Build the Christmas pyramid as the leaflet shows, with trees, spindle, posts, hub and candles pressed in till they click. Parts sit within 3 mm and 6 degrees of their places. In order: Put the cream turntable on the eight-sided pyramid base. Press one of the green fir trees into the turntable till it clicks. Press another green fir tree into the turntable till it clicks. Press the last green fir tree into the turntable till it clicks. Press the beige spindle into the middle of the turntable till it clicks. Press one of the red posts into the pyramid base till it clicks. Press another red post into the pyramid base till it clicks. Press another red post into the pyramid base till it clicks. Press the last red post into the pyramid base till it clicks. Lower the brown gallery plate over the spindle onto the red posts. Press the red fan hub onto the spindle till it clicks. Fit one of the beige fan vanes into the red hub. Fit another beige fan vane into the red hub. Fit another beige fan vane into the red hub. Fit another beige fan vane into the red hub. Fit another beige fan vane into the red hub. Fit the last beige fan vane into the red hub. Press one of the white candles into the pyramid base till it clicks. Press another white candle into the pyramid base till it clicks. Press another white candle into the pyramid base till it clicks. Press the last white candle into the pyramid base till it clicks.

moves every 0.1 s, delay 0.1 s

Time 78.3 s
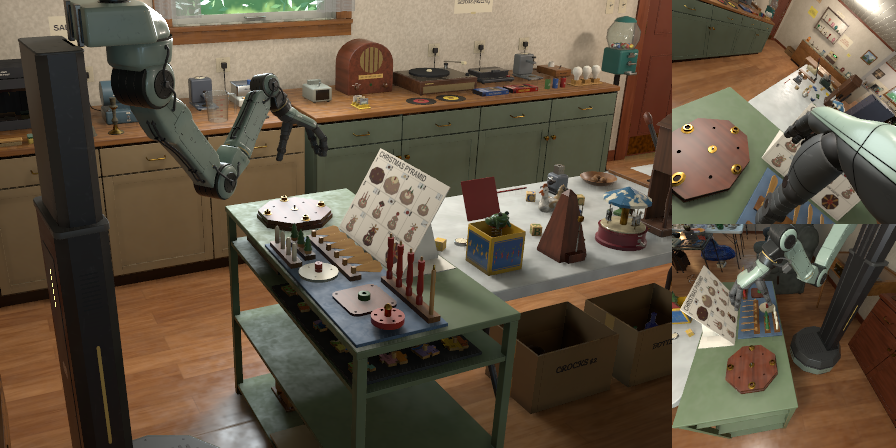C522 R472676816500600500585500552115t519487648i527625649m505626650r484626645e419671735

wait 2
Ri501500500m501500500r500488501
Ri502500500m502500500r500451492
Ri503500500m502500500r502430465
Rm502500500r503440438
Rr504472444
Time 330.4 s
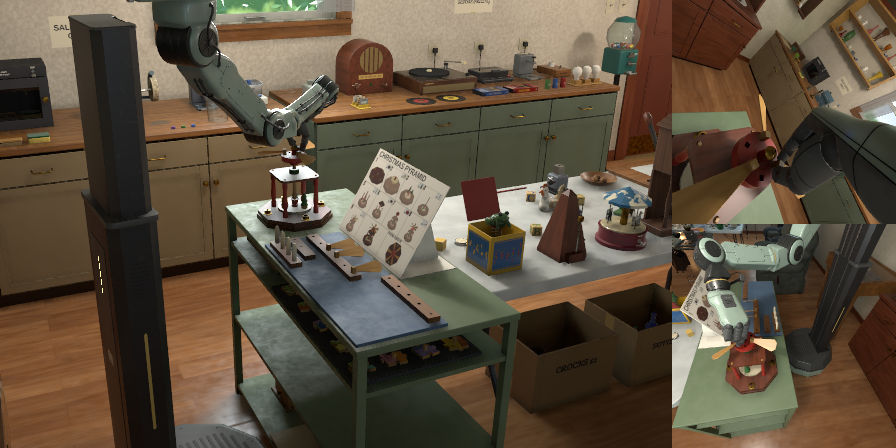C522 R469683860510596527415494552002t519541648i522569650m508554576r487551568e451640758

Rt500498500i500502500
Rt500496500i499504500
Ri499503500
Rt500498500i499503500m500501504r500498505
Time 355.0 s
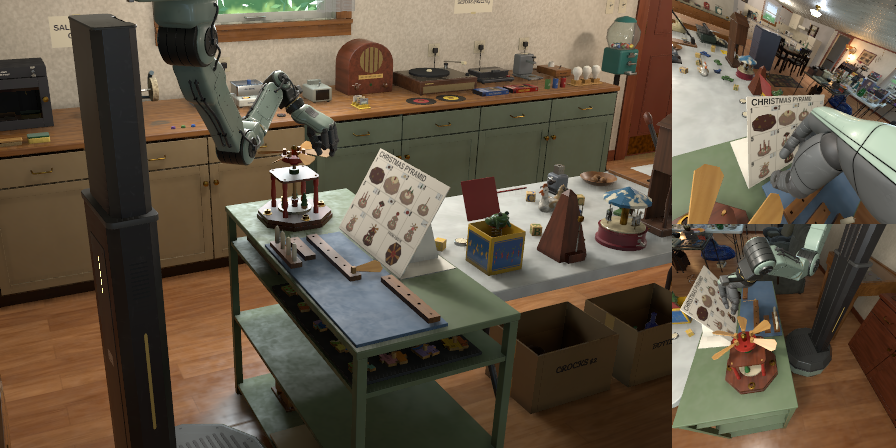C522 R492677828516598515588493453011t519535649i520578650m508552589r487549580e432652752

R521523458499507499500
R517524457499508500500
R513526456498509501500
R510527456497510501500
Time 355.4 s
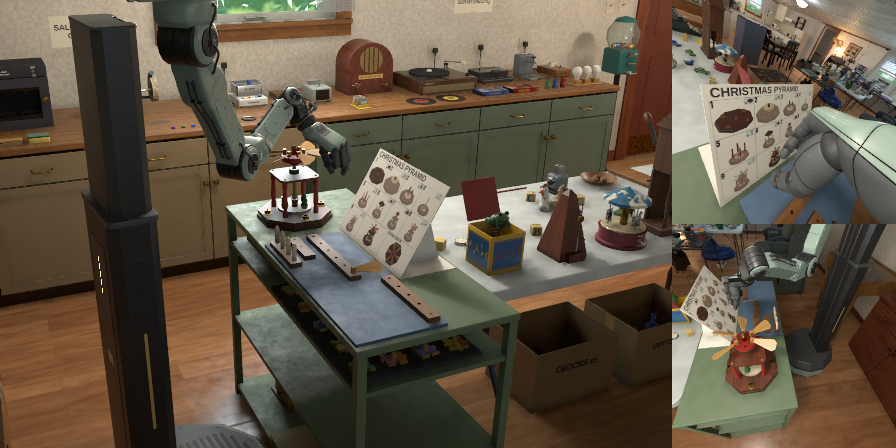C522 R503689807517598512582493443011t519535649i520578650m508552589r487549580e434659739

R508527456497511501500
R507526457498511501500
R505526456498511502500
R505526455497511502500
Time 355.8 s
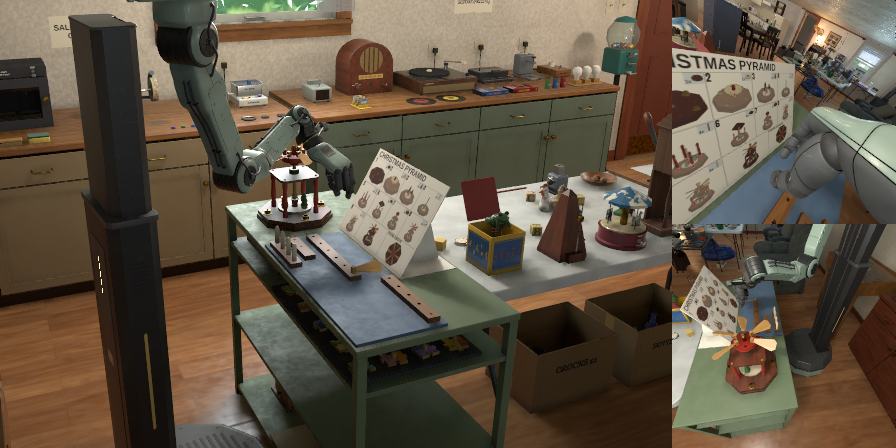C522 R507701788516598507572493431011t519535649i520578650m508552589r487549580e434664729

R505526455497511502500
R504526454497511503500
R504525454497511503500
R505523454498512503500
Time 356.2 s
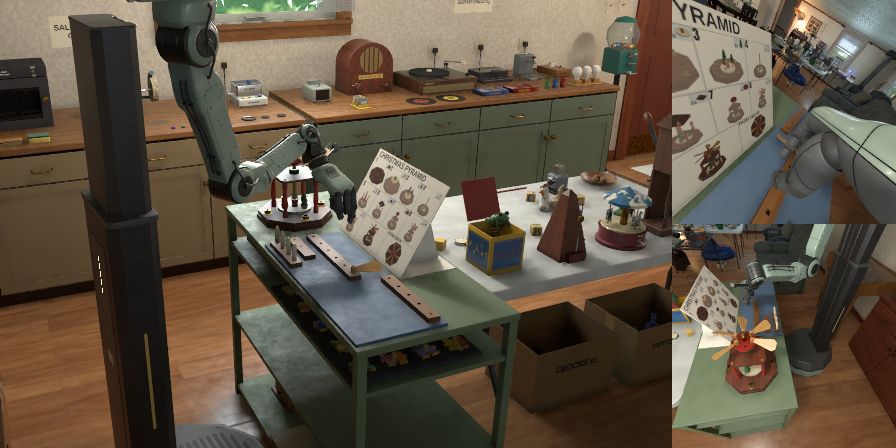C522 R509712767513599501560493420011t519535649i520578650m508552589r487549580e433668719

R506521454498511503500
R507520453498510503500
R507519452498510504500
R508516455498510504500
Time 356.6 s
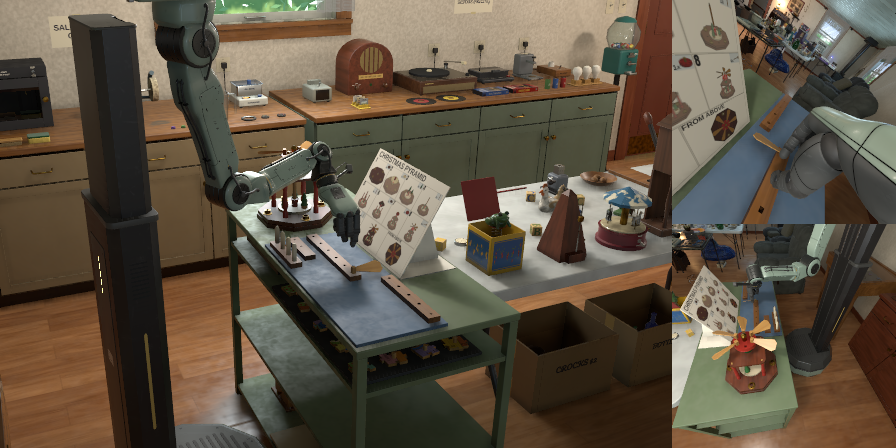C522 R512722747507600497546494412011t519535649i520578650m508552589r487549580e432670711

R508512463498508503500
R507509474498505502500
R504507486
R502505495
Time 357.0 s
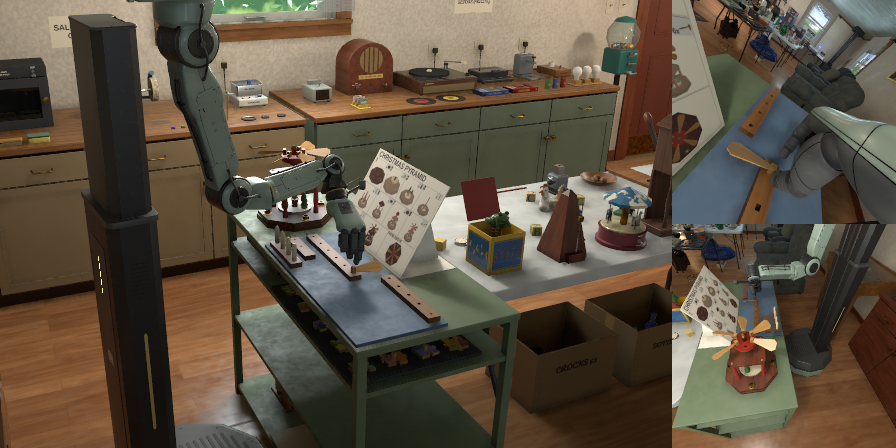C522 R515727732502600494537494407011t519535649i520578650m508552589r487549580e433670707

R500502499
hold
hold
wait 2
R499505499
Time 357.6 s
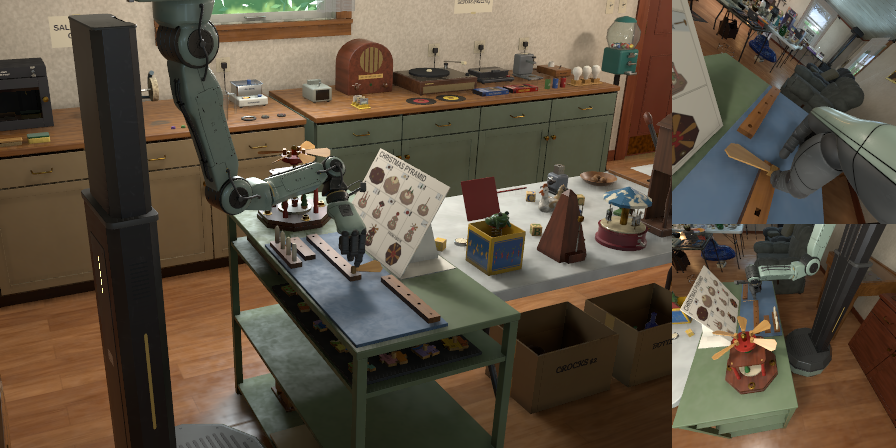C522 R516728731503600494537493408011t519535649i520578650m508552589r487549580e432670707

R499511499500501500500t500502500i500497500
R500513499t500506500i501494500
R501511500i501494500
R500507500t500505500i501494500
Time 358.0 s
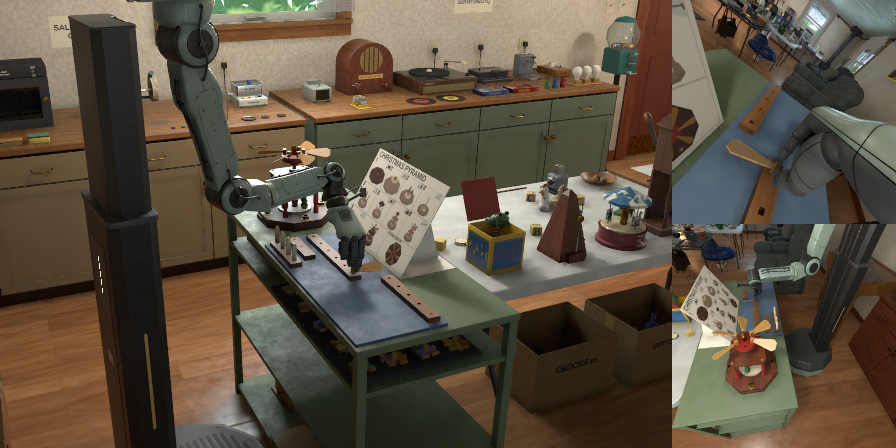C522 R515732731502600493537493407006t519538649i521574650m508552589r487549580e433670707

Rt500505500i500494500
Rt500505500i500494500
Rt500499500i501494500
Rt501506498i501493498r500500499
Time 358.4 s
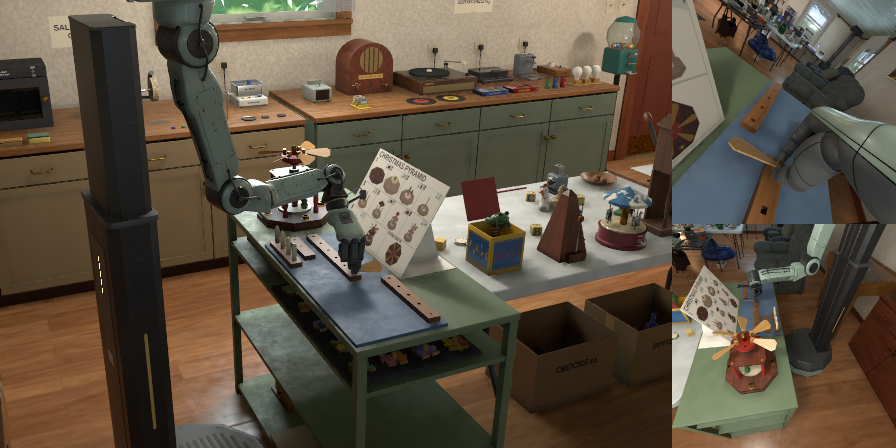C522 R515733731503600494537493407000t519541649i521569651m508552589r487549580e433670707

R500499500t501513496i502488495m500500496r500500496
R500494501t502520493i503485493
R500489501m500500496r500500496
R500487500t502518494i503483494m500500496r500500497
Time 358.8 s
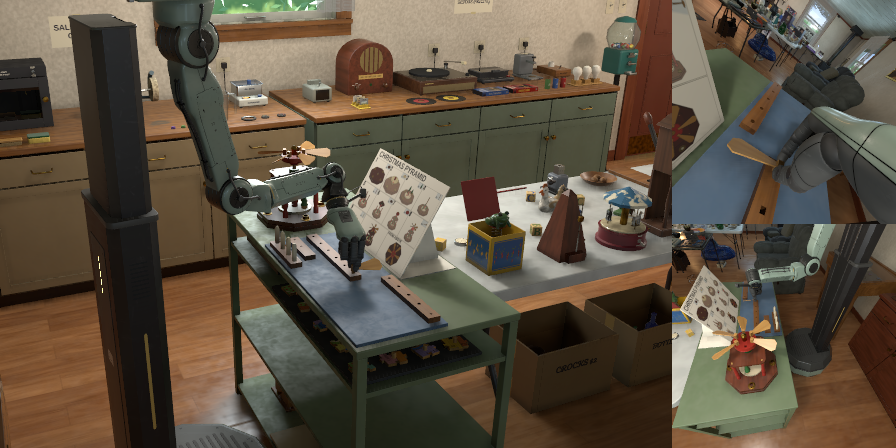C522 R515732731503600494537493407000t519543648i522568650m508552586r487549576e433670707

R500488499m500500496r500500497
R500493499m500500496r500500497
R500498500m500500496r500501497
hold
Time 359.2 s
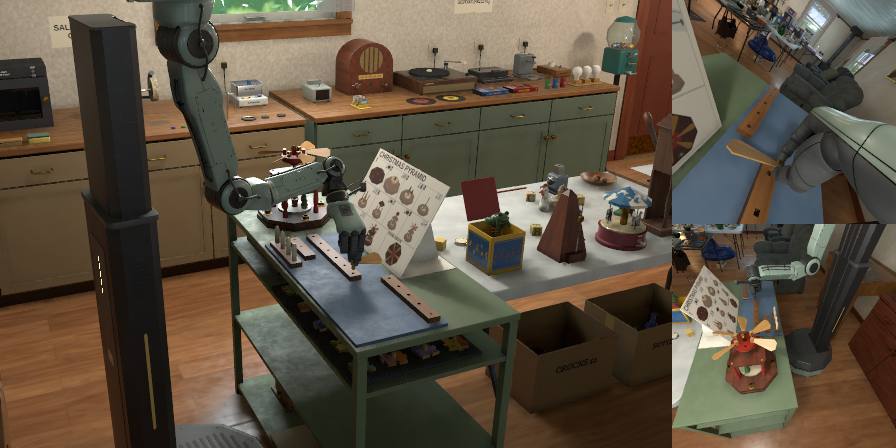C522 R515727731503600494537493407000t519543648i522568651m508553581r487549572e432670707

Rt503517495m500500497r500501497
R500499500
R500493501500499500500m500501498r500501498
R500486504500497500500
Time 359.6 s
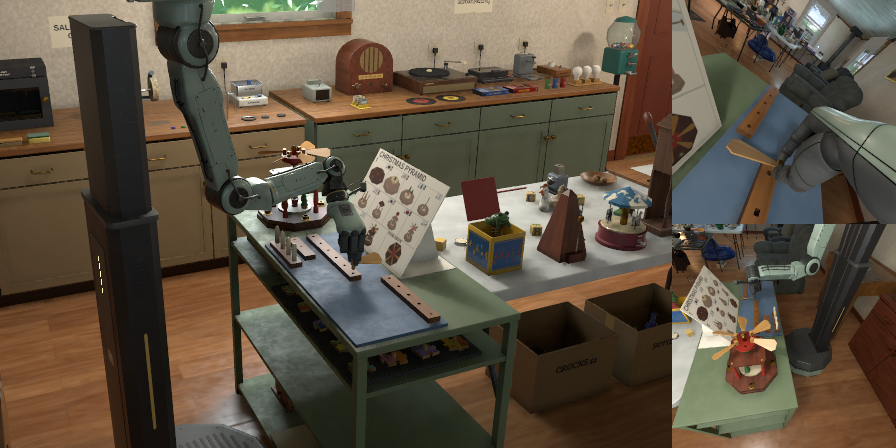C522 R515727731503600494537493407000t519543649i522568651m508553577r487550569e432670707

R500477513500493499500m500501498r500502499
R499470523500488499500
R497468533500484499500
R495469539500482499500
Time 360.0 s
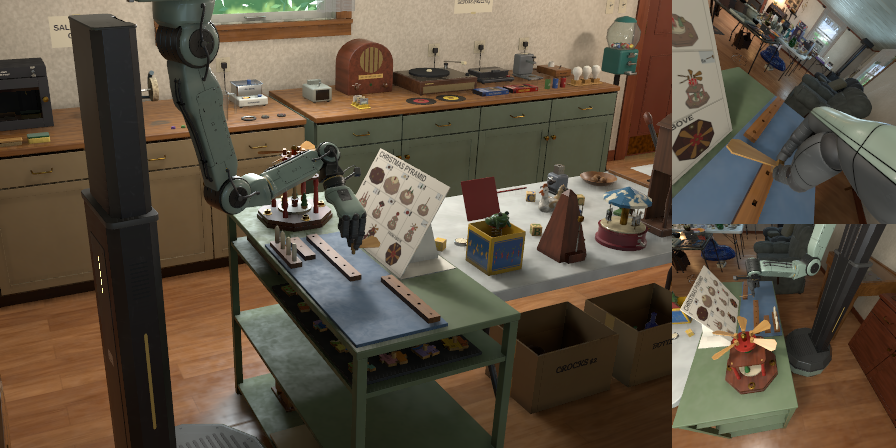C522 R515716739505600494549493413000t519543649i522568651m508554576r487552568e432670707

R493470543501481499500
R491471545501482499500
R489473545501483499500
R488474545502483499500
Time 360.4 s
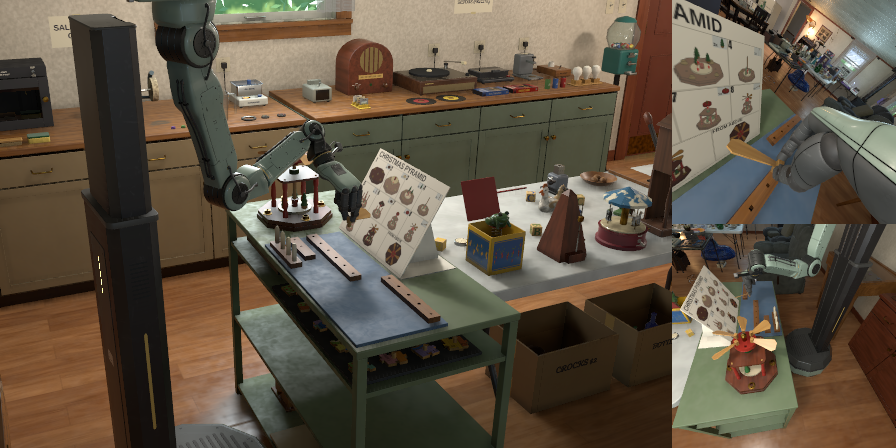C522 R511703758508600496571492430000t519543649i522568651m508554575r487552568e431670712

R487475546502483500500
R486475546501484500500
R484476546501484500500
R483476546502485500500
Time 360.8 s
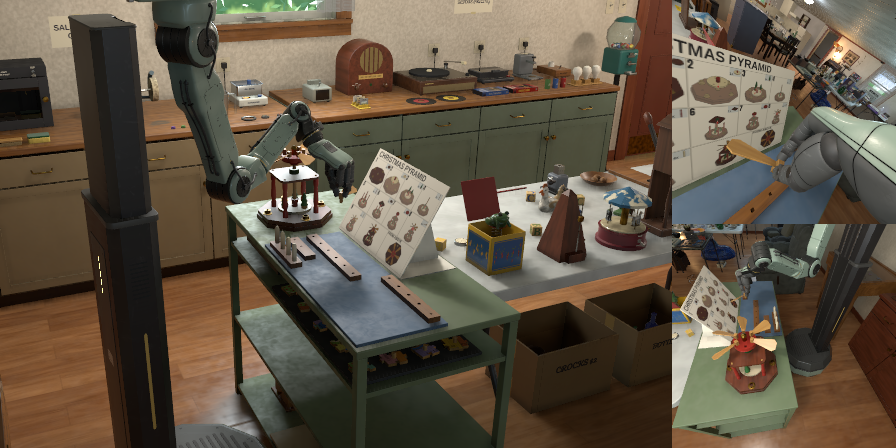C522 R505692778509600499586492450000t519543649i522568651m508554575r487552568e431668719

R483477545502485500500t504517494
R482477545501485500500
R481478545501486501500
R480479545501486501500
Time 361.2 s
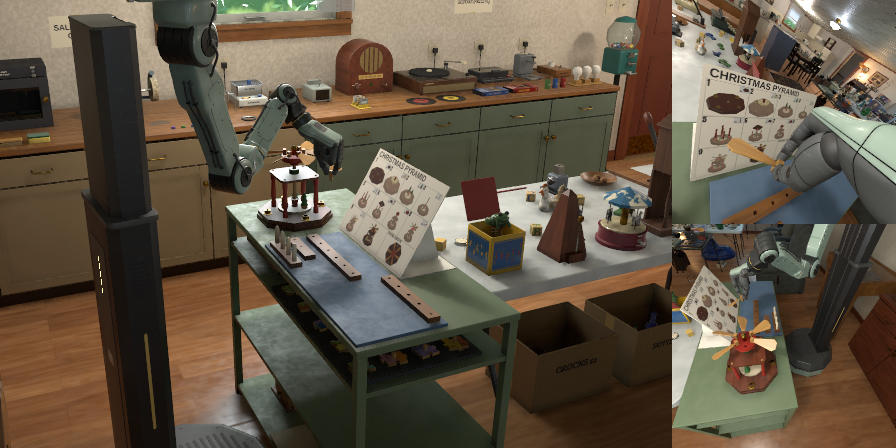C522 R496681798509600503595492471000t520543649i522568651m508554575r487552568e431665728

R480480545501485500500
R479480545501485500500
R477480545501485501500
R476481545501485501500
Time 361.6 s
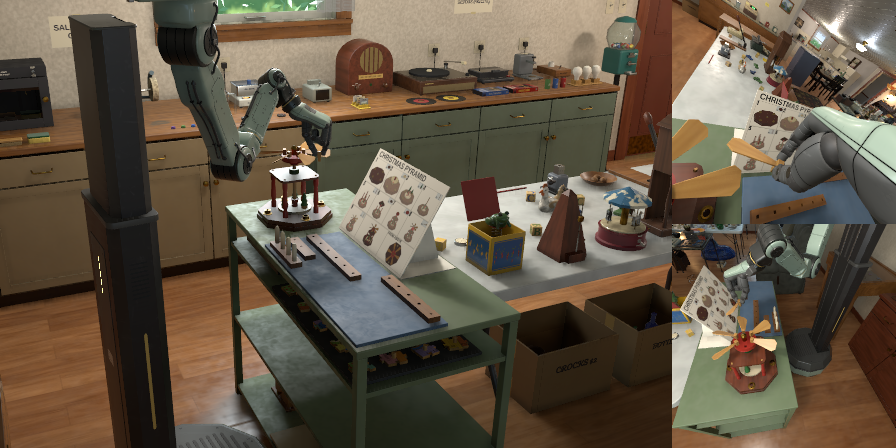C522 R488674816508600505599492490000t520543649i522568651m508554575r487552568e430660740

R476483546501485501500
R476486545501485500500
R474489546501484500500
R473492545501484501500
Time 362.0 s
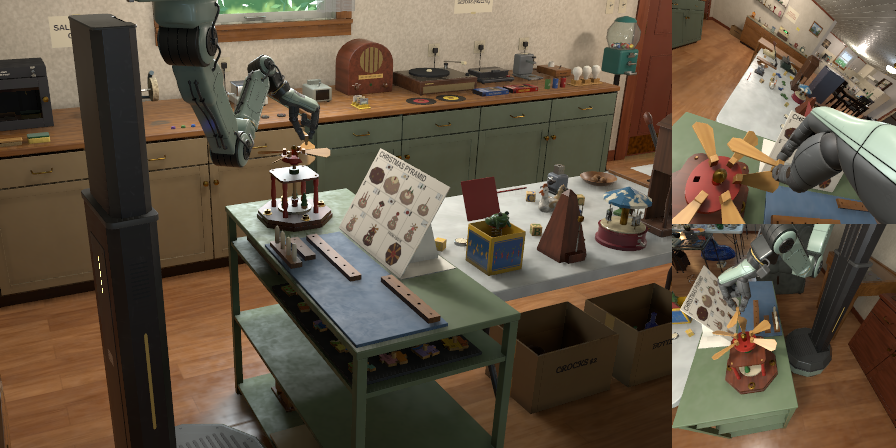C522 R476666838506600506599493515000t520543649i522568651m508554575r487552568e428654751

R474500543500484501500
R476510539500485501500
R482523528501488500500
R488530517502492500500
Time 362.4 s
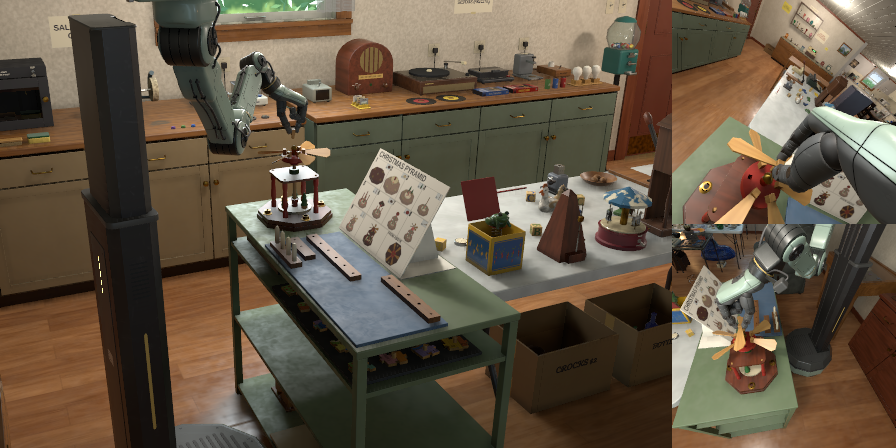C522 R464667856504600506593494538000t520543649i522568651m508554575r487552568e425647759

R495528507
R499519501
R501510499
hold
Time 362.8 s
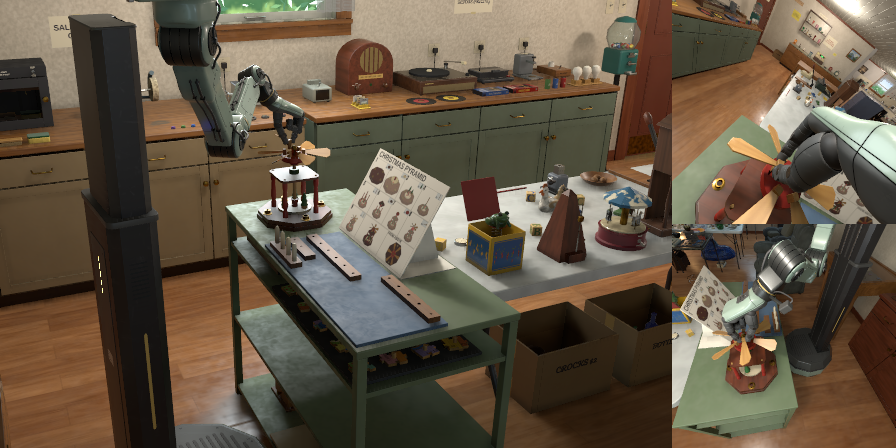C522 R462677859504600507591494542000t520543649i522568651m508554575r487552568e424649757

hold
hold
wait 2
R500500499500499500500
R501502499499498500500
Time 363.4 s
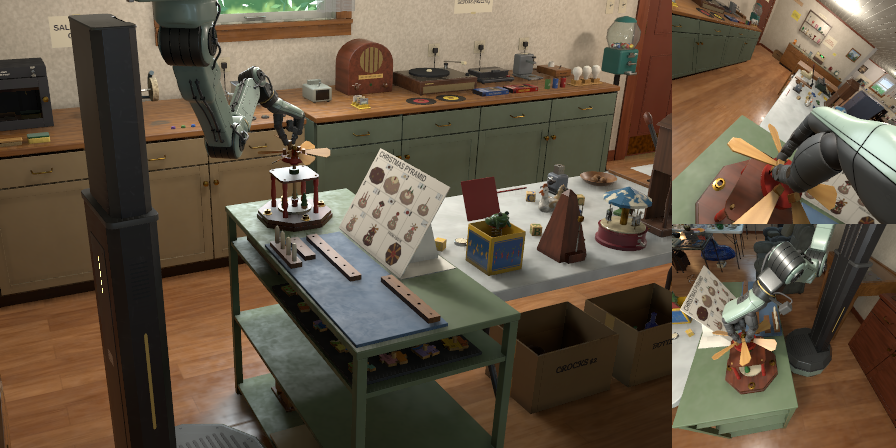C522 R462678859503600508591494542000t520543649i522568651m508554575r487552568e424649757

R501504499499497500500
R501505499499497500500
R501505499
R500505500
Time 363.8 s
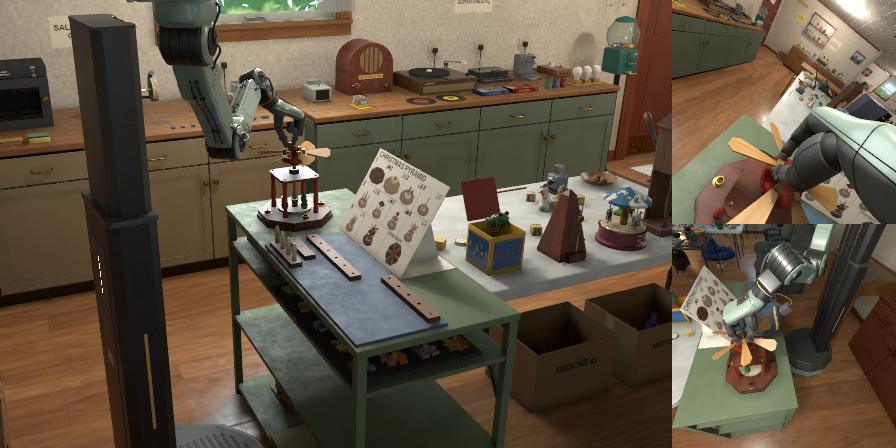C522 R462679859503600507589494545000t520543649i522568651m508554575r487552568e424650756

R499506500
R499508500
R500500500
Rt504516495
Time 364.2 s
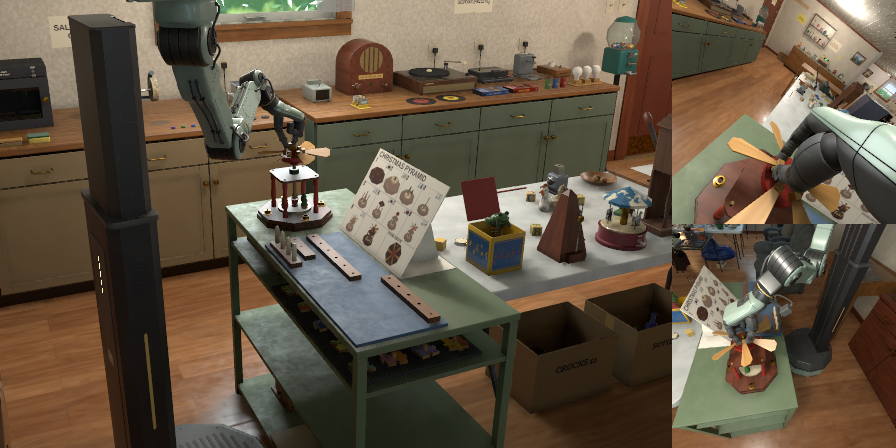C522 R462680859503600507589494546000t520543648i522568651m508554575r487552568e424650756

hold
hold
hold
hold
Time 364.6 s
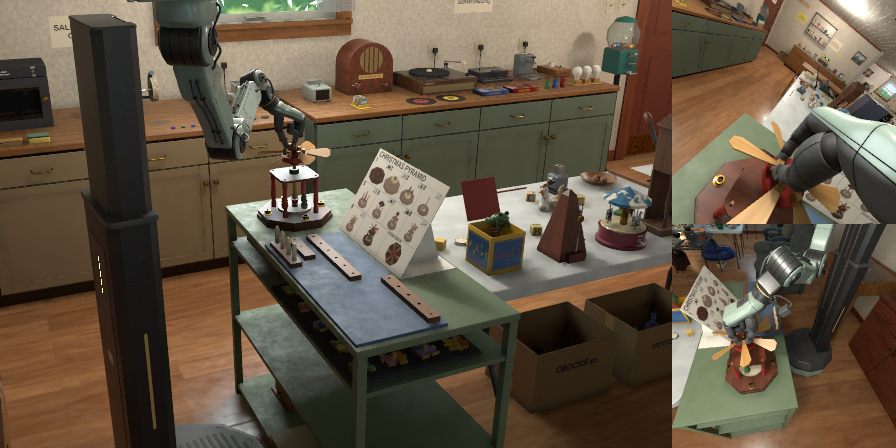C522 R462680859503600507589494546000t521543649i522568651m508554575r487552568e424650756

R500497500
R500495500
R500495500
R500495500
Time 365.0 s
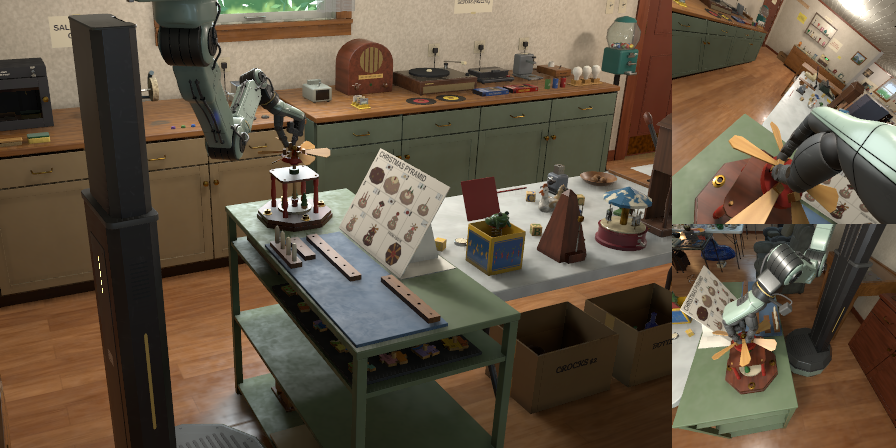C522 R462679859503600507589494546000t521543649i522568651m508554575r487552568e424650756

hold
hold
hold
hold
hold
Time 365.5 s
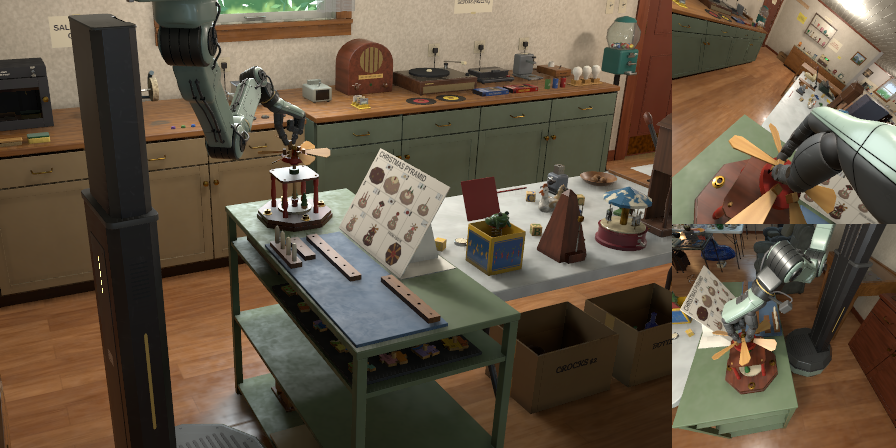C522 R462678859503600507589494546000t521543649i522568651m508554575r487552568e424650756

R500501499501499499500
R499503499502496497500
R499505499502495497500
R500506500501497498500
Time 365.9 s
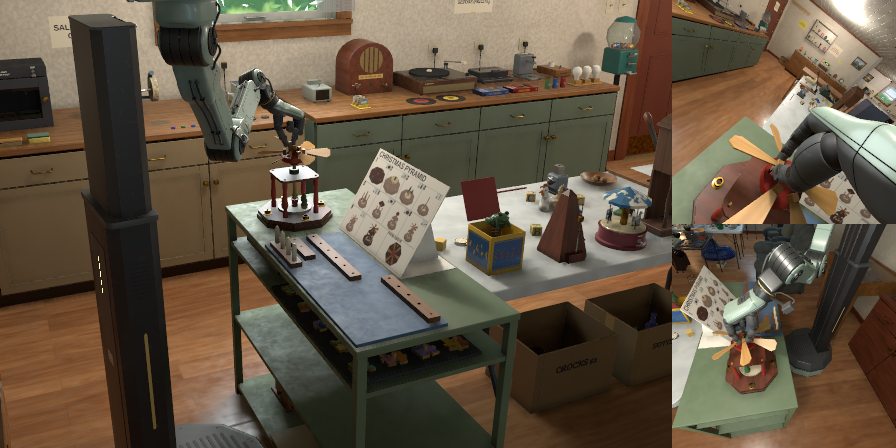C522 R462679859506599509587491549000t521543649i522568651m508554575r487552568e424651755

R501506500
R500505500
R500506500
R500506500
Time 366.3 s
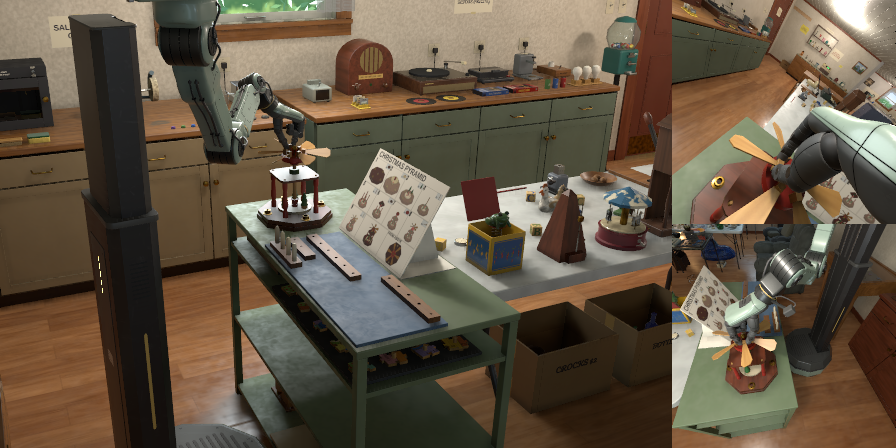C522 R462681859506599509586490550000t521543649i522568651m508554575r487552568e423652753

R500505500
R500504500
hold
R500501499
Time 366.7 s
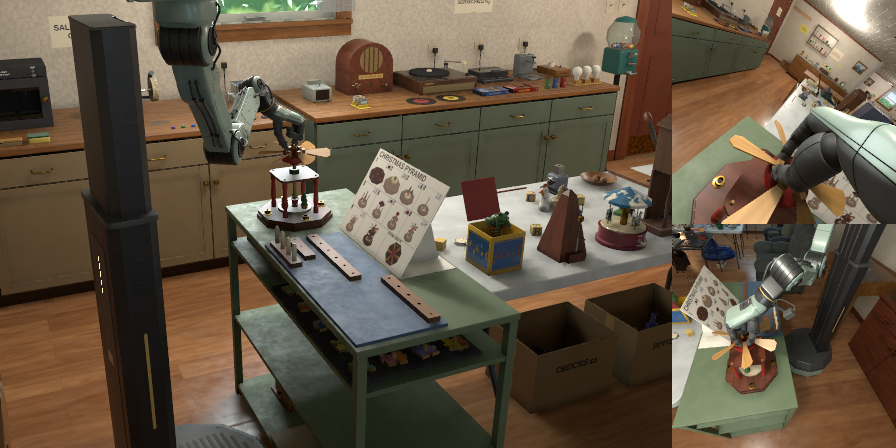C522 R462683859506599509586490550000t521543649i522568651m508554575r487552568e423653753

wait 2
R501500500500504500500
R502500501500509500500t502516495
R502500502500510500500
R502500502500509500500
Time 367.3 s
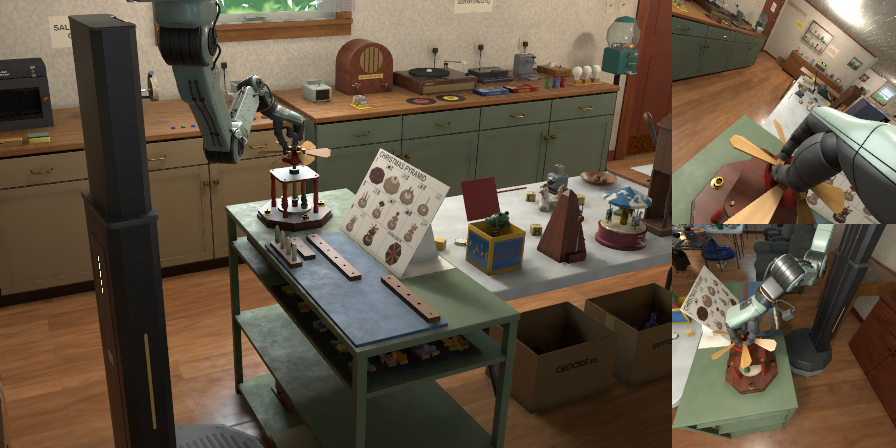C522 R462683859507599509589490544000t521543649i522568651m508554575r487552568e423652754

R501500501499506500500
Rt502512496i502486495
Rt501504499i501495499
Rt500499500i500501500
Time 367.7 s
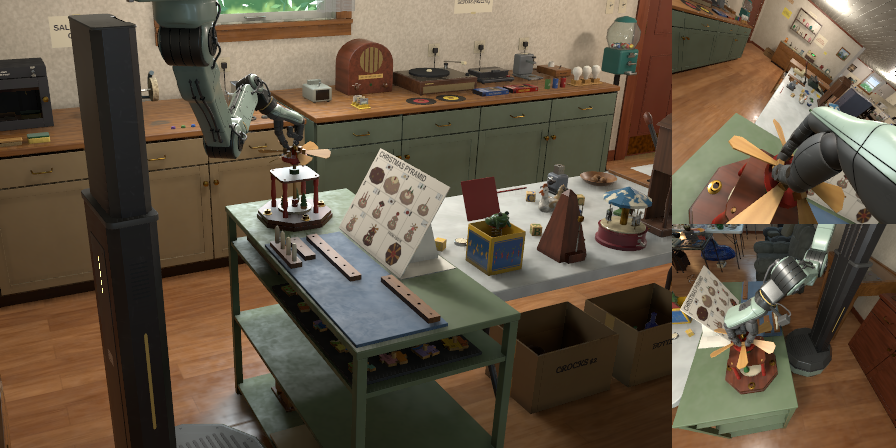C522 R463683859507599508593490536000t521543649i522568651m508554575r487552568e422649757

hold
Rt500499500i500501500
hold
Rt500497500i499503500
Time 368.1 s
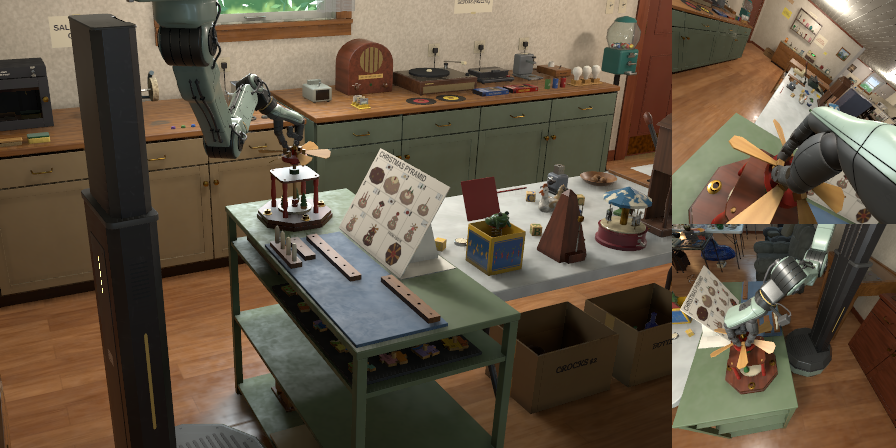C522 R463683859508599507593490536002t520541649i522570651m508554575r487552568e422649757

Rt500494500i499507499m500498503r500498503
Ri499506499m500499505r500497507
Rt499498500i499503500m500499510r500497508
R500499500i499500500r500498507
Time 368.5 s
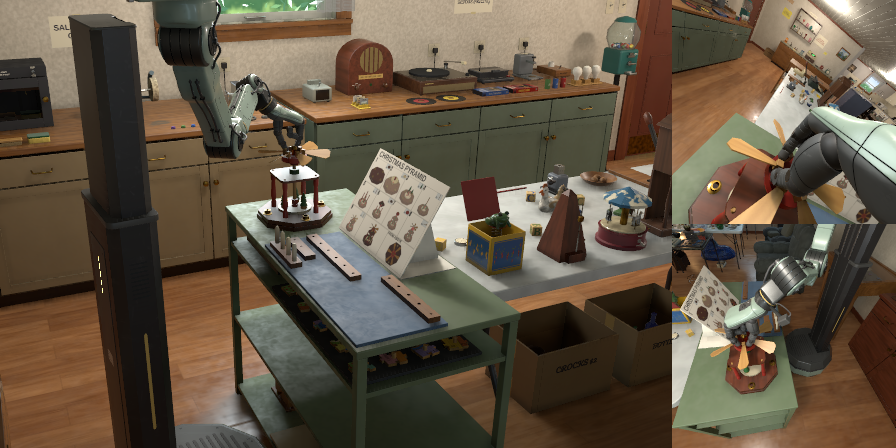C522 R463683859508599507593490536008t520536649i521575650m508552578r487550571e422650757

R500493500m500500504r500499505
R500486499t500499500i500501500m499500503
R500480496499499499500t500498500i500503500r500500502
R498476490497497498500m500500503
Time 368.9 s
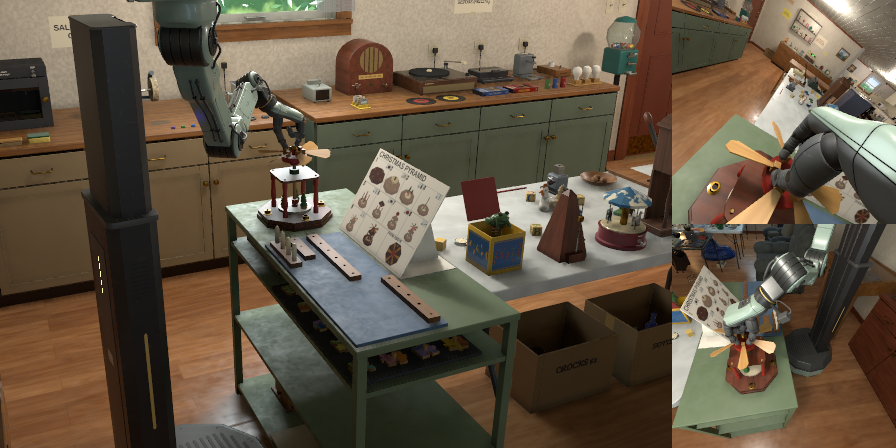C522 R463680859508599508593490536009t519536649i521576650m508552585r487548578e422649757

R492473479494495496500m500500503
R486475466490493494500
R481484458487492492500
R477496455486492491500
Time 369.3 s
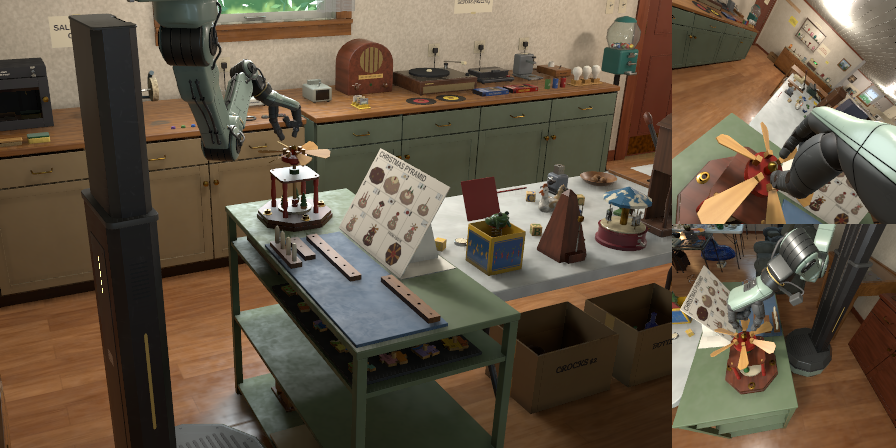C522 R460669850513599500589488544012t519534649i521578650m508552589r487548579e420652754

R475509455486492490500
R475519456486493490500
R476527458486493490500
R477533461487494490500
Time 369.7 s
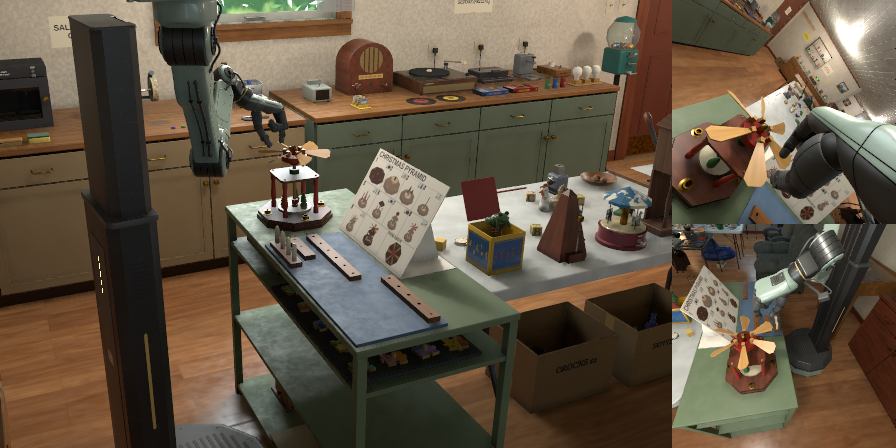C522 R451671830529594484581485557012t519534649i521579650m508552590r487548579e414660742

R480538463487494490500
R483541465488494491500
R486543468489494491500
R489545470489494491500
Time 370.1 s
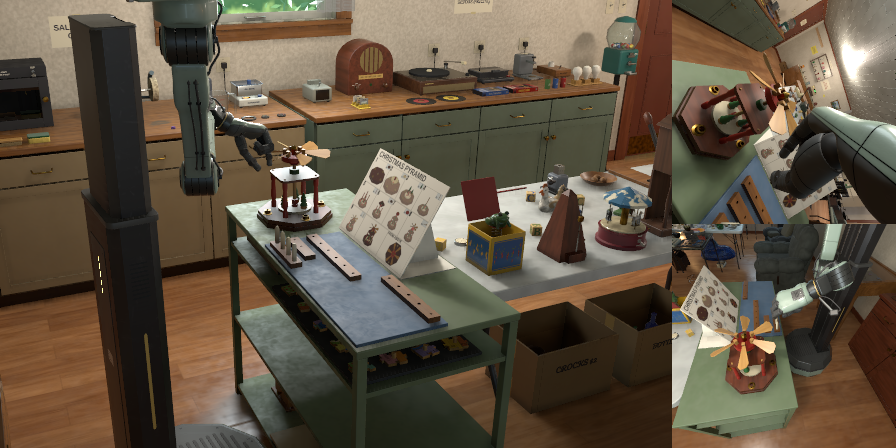C522 R443687813545585472572484567012t519534649i521579650m508552590r487548579e410667725

R493547471489493490500
R497549471490493490500
R502548472490492490500
R506548474490492490500
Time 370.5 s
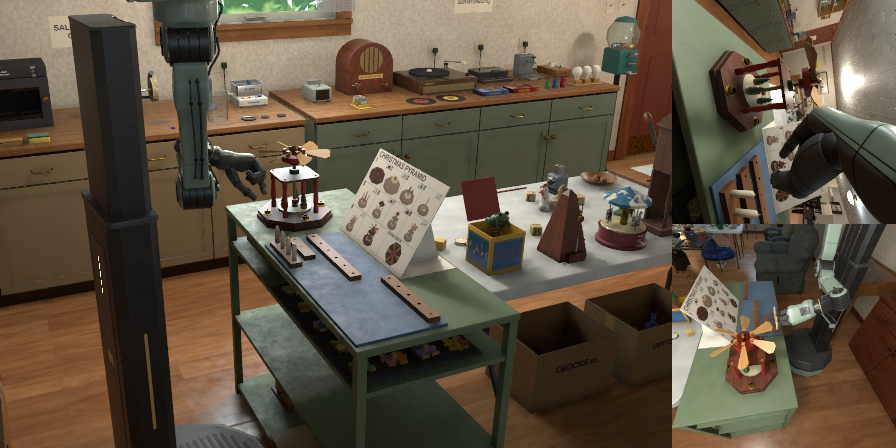C522 R440706799561571465563484577012t519534649i521579650m508552590r487548579e410671711

R512543476491492490500
R517536479493492491500
R517524485495494494500
R513511491
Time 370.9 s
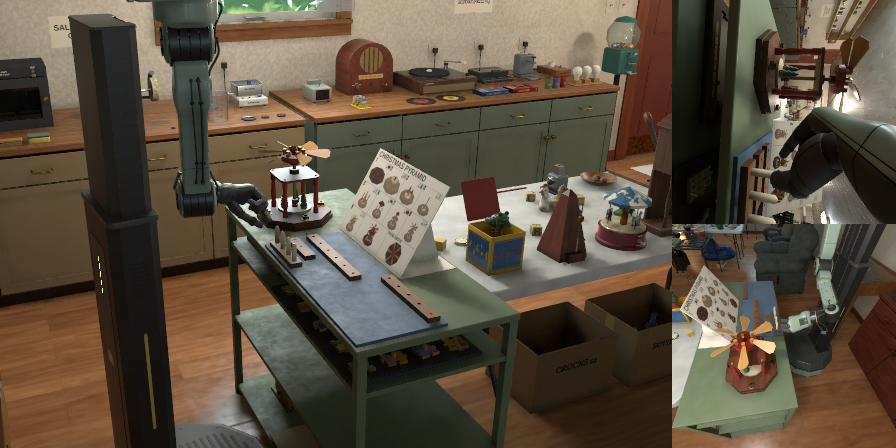C522 R446725789575555464550486585012t519534649i521579650m508552590r487548579e412672701

R507504496
hold
hold
hold
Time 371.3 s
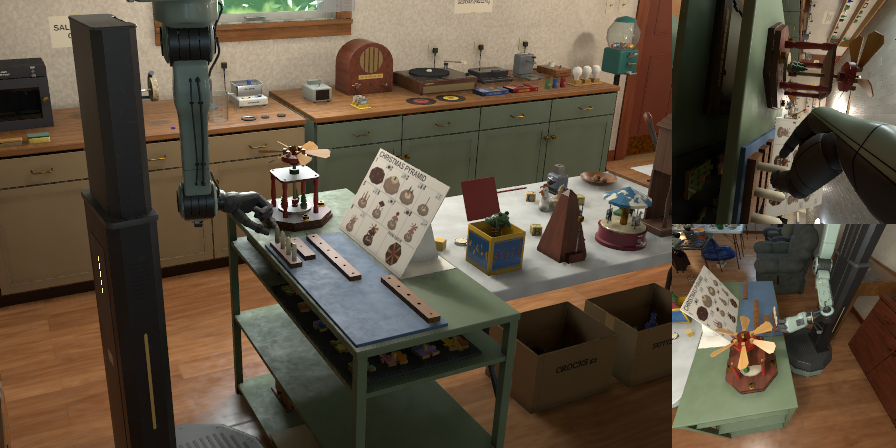C522 R450728786577553465548487587012t519534649i521579650m508552590r487548579e413673699

hold
R503500499
R506501498500500499500
R510502496
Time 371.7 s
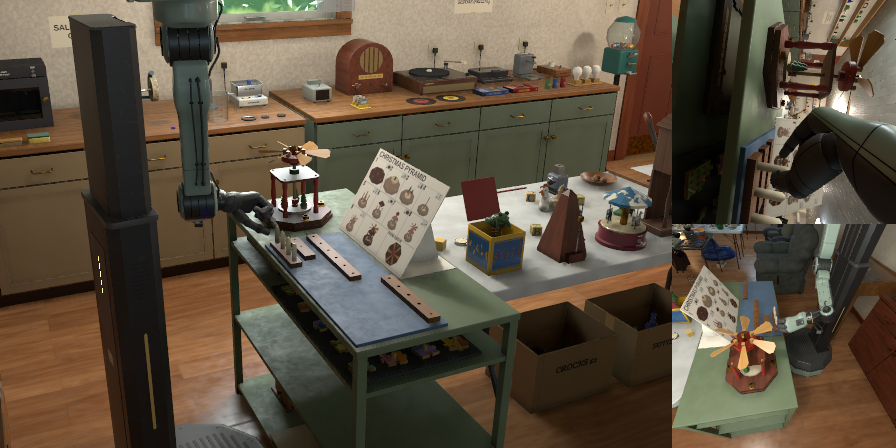C522 R450728786577553465548487587012t519534649i521579650m508552590r487548579e413673699

R513503494t500503500i500497500
R511503495t500506500i500494500
R507502497
R504500498t500505500i501494500
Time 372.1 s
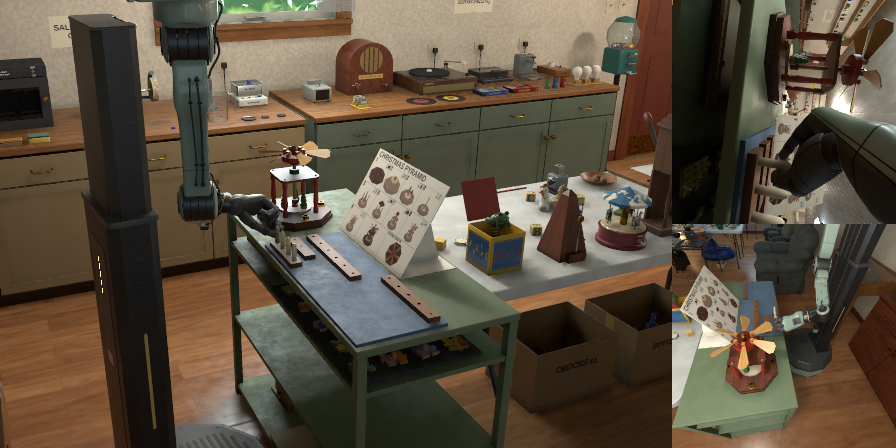C522 R455729784577553465548487587008t519537649i521576650m508552590r487548579e414673696

R501500500499499500500t500505500i501494500
Rt500505500i501494500
R500500500500500500500t500501499i500498499
Rt501505498i501494498m500500499r500500499
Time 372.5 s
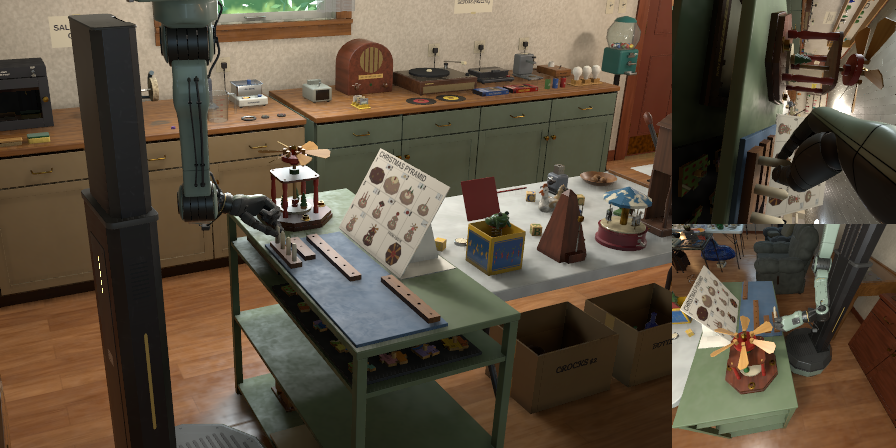C522 R456729784578552465547487587001t519541649i522571651m508552590r487548579e414673696

Rt501510496i501490496m500500496r500500497
R500497500t502512496i502488496r500500496
R500493500t501511497m500500496
R500488500t501511497m500500496r500500497
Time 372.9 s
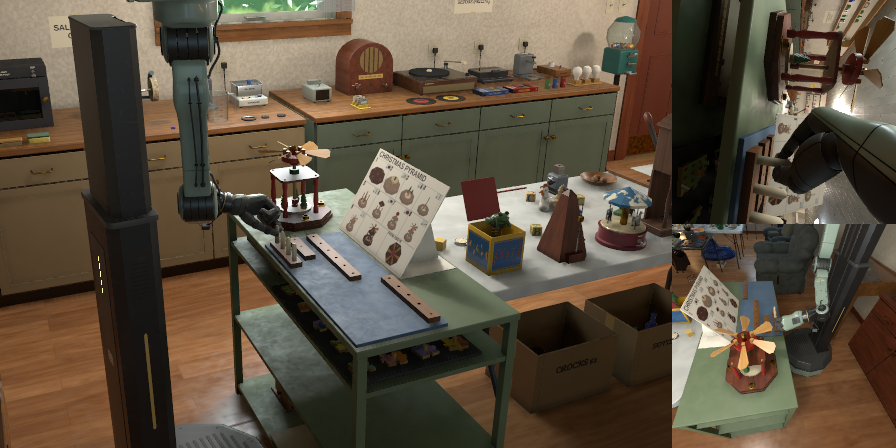C522 R456728784578552465548487587000t520542648i522569650m508552586r487548576e414673696

R500485500m500500496r500500497
R500487500m500500496r500500497
R500492500m500500496r500501497
R500496500m500500496r500501497
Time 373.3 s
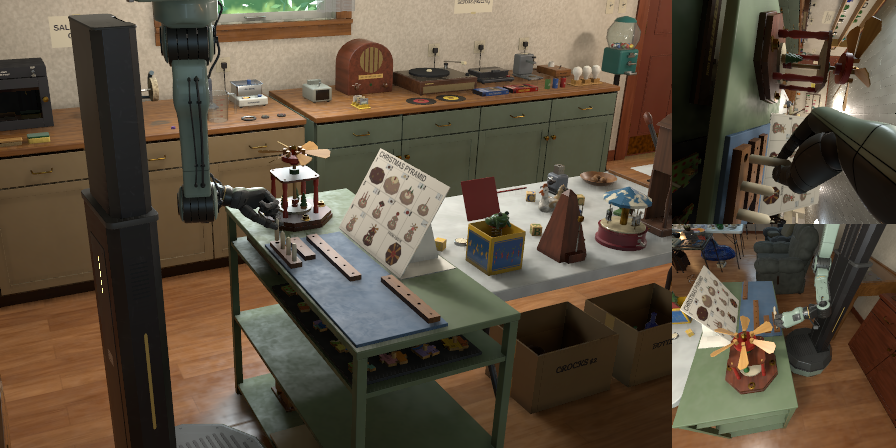C522 R456723784578553465548487587000t519542648i522569650m508552581r487548573e415673694

hold
Rm500501497r500501497
hold
R500499500
